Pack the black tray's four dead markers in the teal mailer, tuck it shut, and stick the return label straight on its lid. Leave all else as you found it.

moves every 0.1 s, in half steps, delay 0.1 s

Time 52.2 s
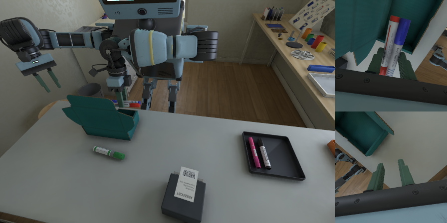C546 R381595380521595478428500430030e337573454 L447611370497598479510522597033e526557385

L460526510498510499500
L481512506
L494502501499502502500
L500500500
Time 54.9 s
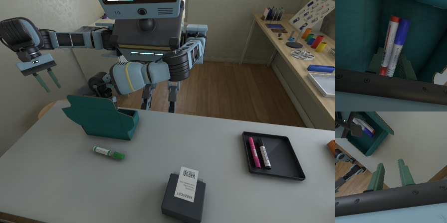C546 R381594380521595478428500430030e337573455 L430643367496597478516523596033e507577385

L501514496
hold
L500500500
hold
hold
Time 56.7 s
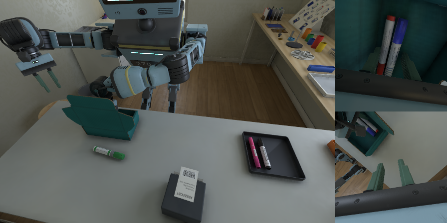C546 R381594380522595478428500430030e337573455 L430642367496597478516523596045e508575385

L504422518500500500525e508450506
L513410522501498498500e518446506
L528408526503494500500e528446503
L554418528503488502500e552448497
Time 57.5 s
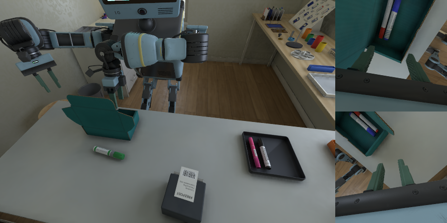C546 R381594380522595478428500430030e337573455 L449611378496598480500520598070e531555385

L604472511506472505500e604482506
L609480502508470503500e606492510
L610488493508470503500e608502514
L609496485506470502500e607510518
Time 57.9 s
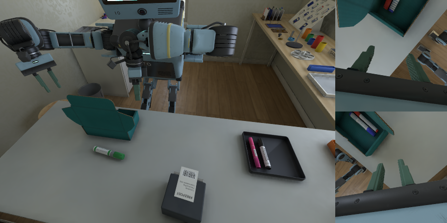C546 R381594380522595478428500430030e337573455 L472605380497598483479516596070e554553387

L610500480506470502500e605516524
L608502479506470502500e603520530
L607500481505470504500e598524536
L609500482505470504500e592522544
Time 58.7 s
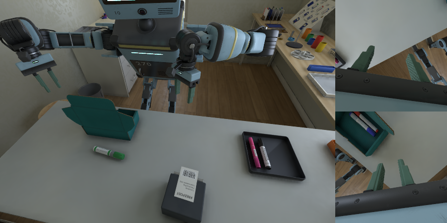C546 R381594380522595478428500430030e337573455 L521605372498599490437507578070e595564406

L608500479504470501500e558524556
L607500478504470501500
L605502477504470501500
L605506474506470499500
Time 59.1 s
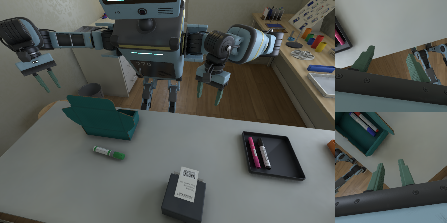C546 R381594380522595478428500430030e337573455 L548605367498600493419503559070e606571418

L603508470506470499500
L601514463503470500500
L600518458503470500500
L596522452503472500500e506506509
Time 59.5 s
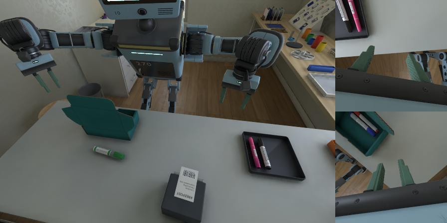C546 R381594380522595478428500430030e337573455 L571608360499600497408500539070e611576424

L591526449504472498500
L584528446504474498500
L577530445503478500500
L558526453501482498500
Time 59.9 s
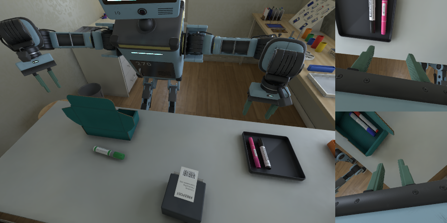C546 R381594380522595478428500430030e337573455 L588613351499600500402499522070e610576421

L537518468500488497500
L516508482
L504502495498498499500
hold
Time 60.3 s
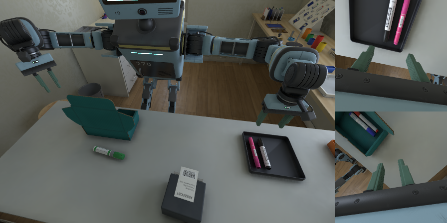C546 R381594380521595478428500430030e337573455 L595616345500600500401500515070e608576419

hold
L496514485500500500497
L493534470500500500497
L489556454e475498466
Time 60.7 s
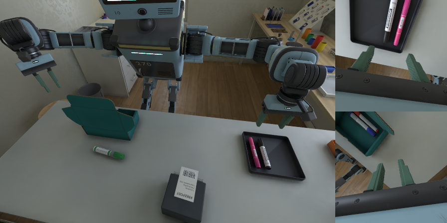C546 R381594380521595478428500430030e337573455 L595619343500600500401500514067e607577417

L490570447
L493576457
L493580472
L497568488
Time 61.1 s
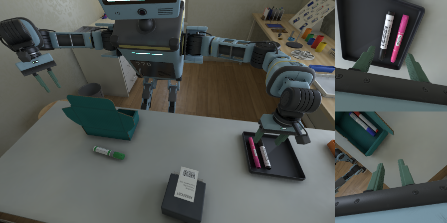C546 R381594380521595478428500430030e337573454 L593636333500600501401500514067e601579409

L500552497
L500538500
L500530500500500500460
L500520500500500500460
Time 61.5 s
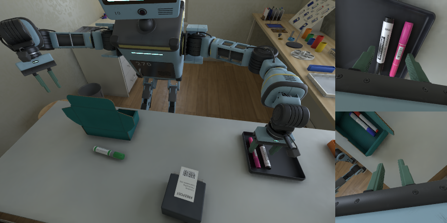C546 R381594380522595478428500430030e337573454 L593645332500600500401500514067e601583408

L500508500499500502460
L500502500499500502460
L500500500500500500463
hold
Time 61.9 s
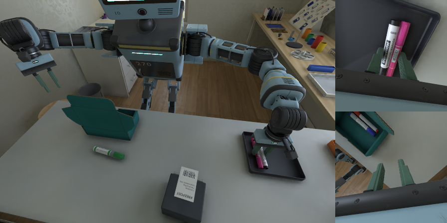C546 R381594380522595478428500430030e337573454 L593647332500600500401500514033e601583408

hold
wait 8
L500480500
L499456502
L498428503500502500500e502472504
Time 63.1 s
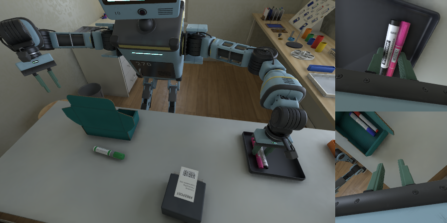C546 R381594380521595478428500430030e337573454 L593644332500600500401500514033e601582409

Re500496503 L495408506e501464506
L482400517500506500500e506466512
L470406530500512500500
L453416542498516499500
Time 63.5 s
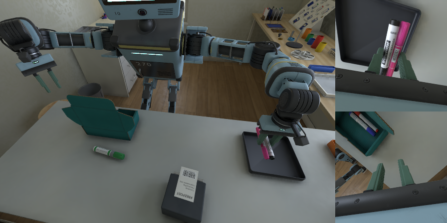C546 R381594380522595478428500430030e337572455 L590624335500600499402500518033e603575412

L441434555500520500500
L430446560499524502500
L423458562499526502500
L415466559497528500500e504486511
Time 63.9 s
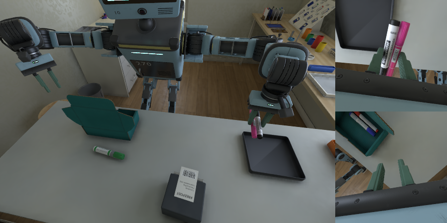C546 R381594380522595478428500430030e337572455 L576610347500600497406501534033e606573417

L409474551497528500500
L402482544497530500500
L397492537499532502500
L395498533500532500500
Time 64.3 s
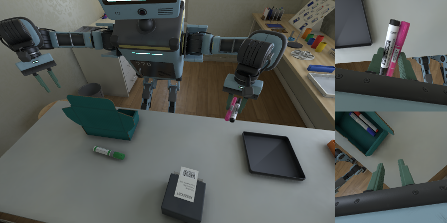C546 R381594380522595478428500430030e337572455 L553605358499600495417503556033e604570415

L393500529498532499500e465476463
L394500528496532499500e459472461
L395500529496532499500e453474459
L395502529497532500500e447476457
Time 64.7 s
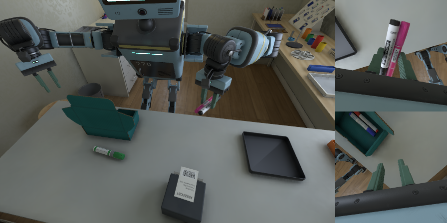C546 R381594380521595478428500430030e337572455 L529605364500600492434506575033e595565406

L397500527497532500500
L397500527496532499500
L395500529497532498500
L395500526497532498500e416474459
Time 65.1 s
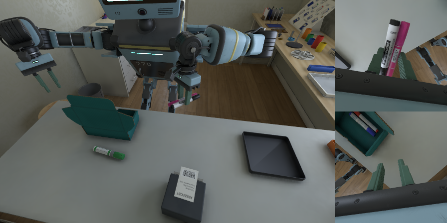C546 R381594380521595478428500430030e337572455 L509605369499599490451508587033e580560395

L395502526497530498500e414474465
L396504522496530499500e411482468
L394508518496532499500e405490470
L393512509497532498500e399494474
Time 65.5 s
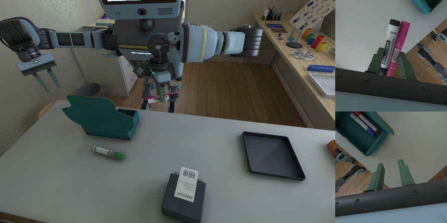C546 R381594380521595478428500430030e337572455 L485605374498599488473511596033e560556388

L394516505495532496500
L393518499494530498500
L395522493494530498500
L401524488497528498500e406510499
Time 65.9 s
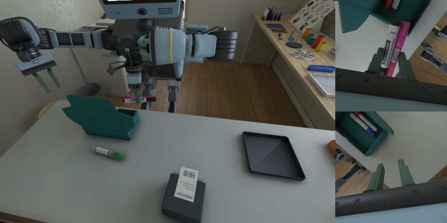C546 R381594380521595478428500430030e337572455 L462609375498599485497515599033e537557384

L409526484497524498500
L429520484496520499500
L454516488496514499500
L479508492498506499500
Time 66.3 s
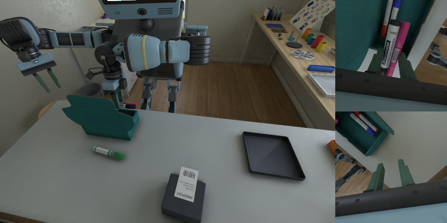C546 R381594380521595478428500430030e337572455 L444614372497599483515517597033e521560385

hold
hold
hold
hold
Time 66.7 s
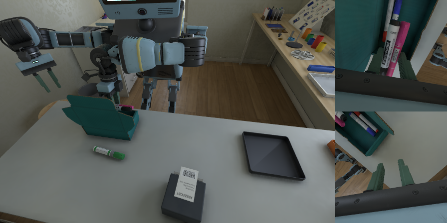C546 R381594380522595478428500430030e337572455 L442615371497599483517517597033e520561385

hold
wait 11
L490516507506500499500
L477538517511500498500
L463562525517500498500
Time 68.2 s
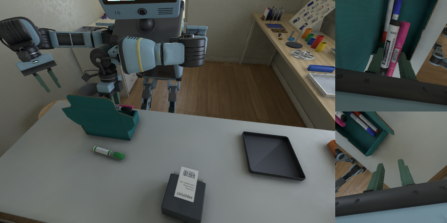C546 R381594380521595478428500430030e337572455 L441617372498599486517514598033e518564384

L457578530520500497500e450550503
L465586526517500498500e458552503
L478584516511500498500e472552501
L490570507e486544499
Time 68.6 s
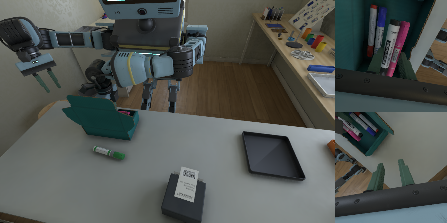C546 R381594380522595478428500430030e337572455 L432637378500600500517500599033e509575385

L496554502e493526500
L499542502
L500530500
L500516500
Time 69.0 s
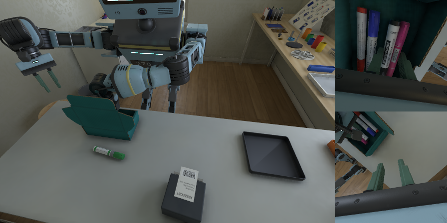C546 R381594380522595478428500430030e337572455 L432647378500600500517500599033e508580385

hold
hold
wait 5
L500502500500500500512
hold
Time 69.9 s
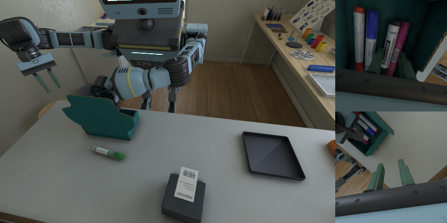C546 R381594380522595478428500430030e337572455 L432647378500600500517500599033e508580385

hold
hold
L500496500
L500482500
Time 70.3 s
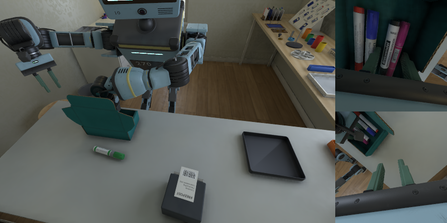C546 R381594380522595478428500430030e337572455 L432647378500600500517500599045e508581385

L500466500
L500450500
L501436498
L503420500e509454504
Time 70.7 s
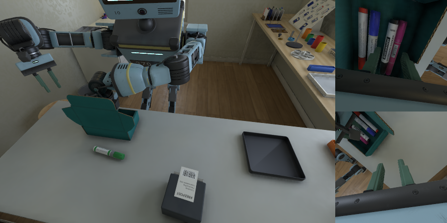C546 R381594380522595478428500430030e337572455 L432639378500600500517500599045e508576385

Re500506497 L510410500500500503500e515450504
L530414500503500510500e549458492
L553426500504500515500e586470482
L570438498504500521500e606482480
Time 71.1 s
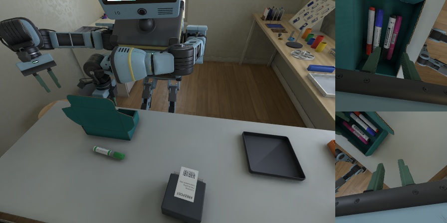C546 R380595380522595478428500430030e337573455 L437620378495600501517500599045e519566383

L576450500506500525500e618492484
L576458500506500525500e614500491
L570460500506500522500
L554468501505500516500
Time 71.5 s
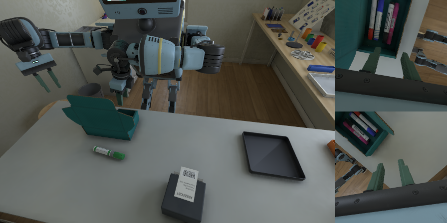C546 R381595380522595478428500430030e337573455 L453609378477597504517500599045e544566382

L538478499502500511500
L518490499
L504496501502500501500
hold
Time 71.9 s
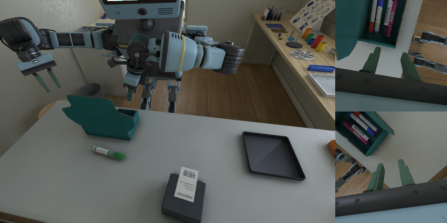C546 R381594380522595478428500430030e337573455 L460605378469595505517500599045e552567382

L500502500
hold
hold
B497499500
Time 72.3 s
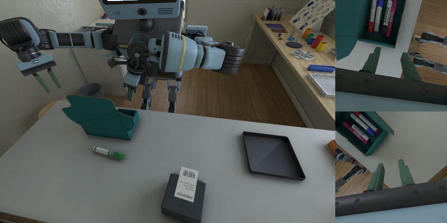C546 R381594380522595478428500430030e337573455 L460605378470595505517500599045e552567382

B486493501
B472486503
B462480504
B459478504
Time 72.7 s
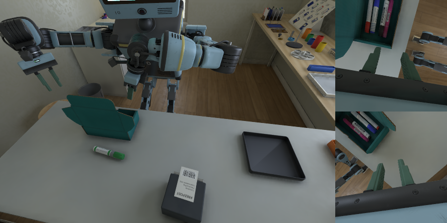C546 R378594390522595478429500430030e334573465 L458605389469595505516500599045e549567394

B463481503
B475488502
hold
hold
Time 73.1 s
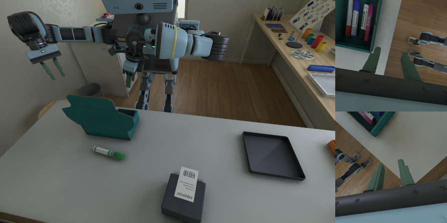C546 R375594403522595478429500429030e331573476 L454604403470595504515500599045e546567407

L502504491
hold
hold
hold
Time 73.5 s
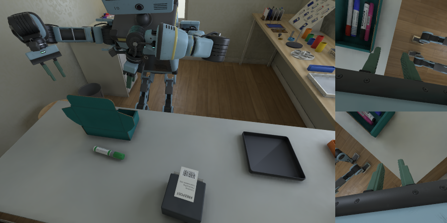C546 R375594401522595478429500429030e331573475 L455605401470595505515500599045e546567406

hold
hold
hold
R506500485500494500500 L504484488500500503485
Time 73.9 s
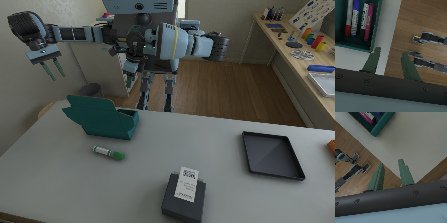C546 R375594401522595478429500429030e331573476 L455605401470595505515500599045e546567406

R513500467502484501500 L507468470501500506500
R520500447502476501500 L515450451502500507500
R524500435502472501500 L519438434503500510500
R525502431500468500500 L522438421500502513500
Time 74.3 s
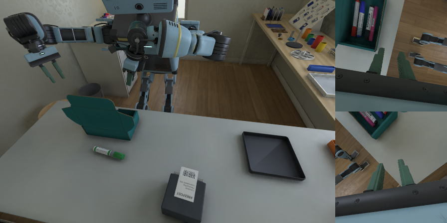C546 R379594393524595482440500420030e337572464 L457596393466594506515499599030e548566407

R526500429499468502500 L525448414502502514500e508496503
R527500428499468502500 L527472408504500515500e503504500
R527500428500468500500 L528496403502500517500e501518496
R524502428498468499500 L526524402501500516500
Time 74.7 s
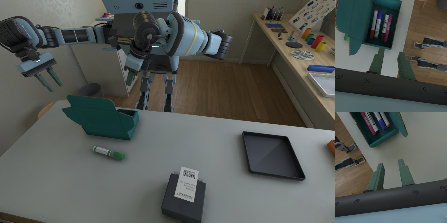C546 R385594377527596489461501408030e349570449 L463587374455589508516499599030e549567407

R524498433498470499500 L524542408501500516500
R519500449498476499500 L522558421500500513500
R515498464498484499500 L518562433500500510500
R506498482 L513550452501500508500
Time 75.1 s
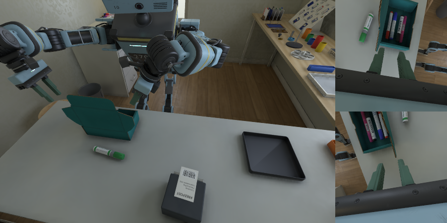C546 R390594364530595495481501402030e364568438 L469597355446584509517500599030e546576405

R499500494497498500500 L509534469501500506500
L505516484
hold
hold
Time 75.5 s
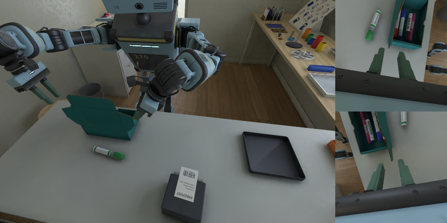C546 R390594363531595494483500401030e365568438 L471604349443582510517500599030e545579404

L500502500
R500500500
L500500500
R506510499502500501495 L497506500500500500495
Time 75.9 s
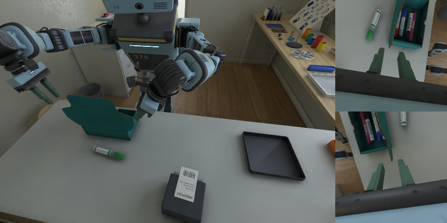C546 R390594363531595494483500401030e364568438 L471604349444582510517500599030e545579404

R513526500 L492518501
R518544499500500500495 L483530502500500500495e498506499
R520556497e486526502 L478538503e496514499
R520558497500500500495e490524503 L474540505500500500495e491520498
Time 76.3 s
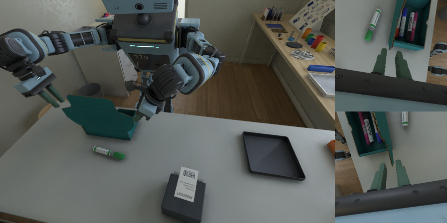C546 R393603362530595495483500401021e363573438 L468610349444582510517500599020e544581404

R517548498e493520502 L471542505
R511534498501500498495 L474538505500500500495
R503514500 L479530504
R502504501500500500497 L488518503500500500497
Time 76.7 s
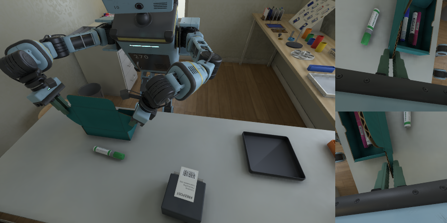C546 R396611362531595495483500401005e362576438 L462619350444582510517500599004e542585403

R500498500 L494508501
R500498500500500500497 L500502500500500500497
hold
hold
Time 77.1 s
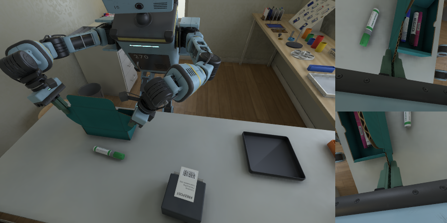C546 R396610362530595495483500401002e362576438 L461619350443582510517500599002e541586403

L500500500500500500505
R499500502500504500500 L500500500500496500500
R500500503500510500505 L500502503500488500500
R501500506500520500500 L502502507500478500500
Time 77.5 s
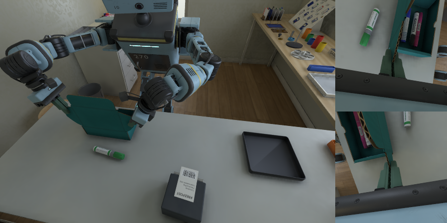C546 R396610362530595494479500402002e361576438 L461619351443582507513500599002e543586403

R504500508500528500500 L503502510500472500500
R503500510500534500500 L502502511500468500500
R504500511500536500500 L500502513501464498500
R506500509500538500500 L499502512501462498500e534484508
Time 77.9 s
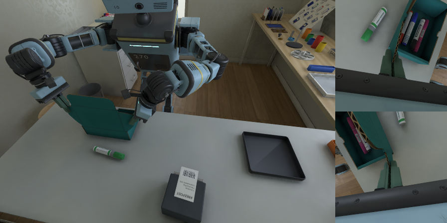C546 R397610364528595486456499410002e356577442 L461619353443582493489500599002e551586405

R506500509500538500500e483492512 L499502512501462498500
R507500508500538500500 L497502510501462498500
R507500508500538500500 L496502512501462498500
R510500507500538500500 L494504511501462498500
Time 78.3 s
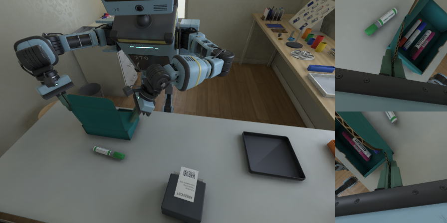C546 R398610366523595479432499426002e352576445 L461619355447582477461500592002e556582406

R510500507502538501500 L494504511501462498500
R510500507502536501500 L494504511501462498500
R511502506501536498500 L493504510501462498500
R511502506500538500500 L491504508501464498500e480478497
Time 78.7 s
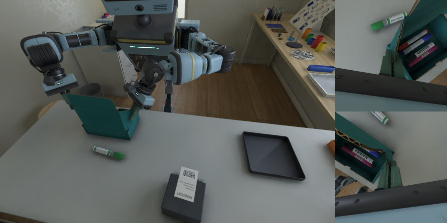C546 R400610368516595473414500448002e351575446 L460619358456581462436501577002e555579406

R511502506499538502500 L491504508500464500500
R512502507494536501500 L492506511497464500500
R513506510491534498500 L492508511493464500500
R513506510490534500500 L492508511490466503500
